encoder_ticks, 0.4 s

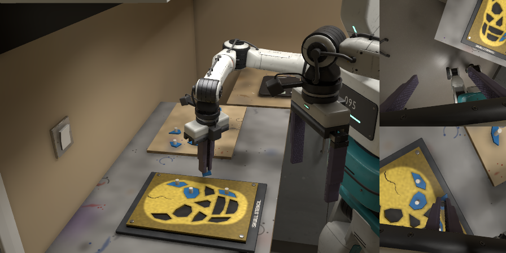R joints 98 37 -94 98 91 -94 127, 482 -189 73, 4 -12 -99, -91 -41 1, 10. L joints 152 44 -122 103 133 -98 49, 374 234 289, 0 0 -100, 0 -100 0, 128. Torso joints 368. Base. Camera 754 873 779, -19 -87 -46, -97 24 -6
3166,2467,976,3163,3085,973,3488,10,3780,2554,662,3216,3563,936,2604,128,368,0,0,2048

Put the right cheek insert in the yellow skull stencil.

3141,2371,982,3109,3073,986,3550,0,3780,2554,662,3216,3563,936,2604,128,368,0,0,2048
